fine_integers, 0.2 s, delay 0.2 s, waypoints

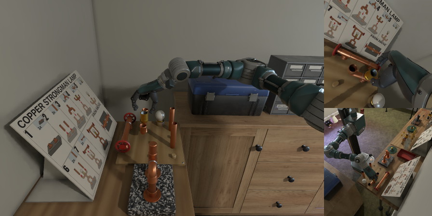R 579 -471 940, 16 -5 -99, 95 -25 17, 50, tips 15 14 124, 24 80 126, 6 79 126, -10 40 66, -22 39 60. Base. Camera 592 259 1327, -11 -88 -46, -99 11 3
57937,-47050,93976,23785,18298,1518,5006,1483,1436,12443,2356,7953,12551,590,7931,12557,-993,4002,6645,-2152,3909,5991,0,0,0

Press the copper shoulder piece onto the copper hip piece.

57539,-47008,91576,23695,18383,1613,3936,1488,1719,12446,2357,7655,12555,590,7640,12559,-983,4007,6607,-2105,3911,5951,-33,-52,0
